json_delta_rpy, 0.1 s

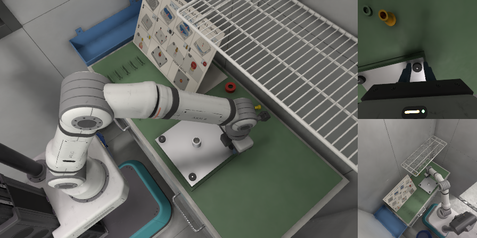R 533 -256 55, 0 0 -100, -16 -99 0, 32. Base. Camera 262 -434 868, 21 41 -89, 80 -60 -9

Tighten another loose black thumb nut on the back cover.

{"arm": {"position": {"x": -0.1, "y": -0.7, "z": 0.4}, "rotation": {"roll": 0.0, "pitch": 0.0, "yaw": 12.3}}}
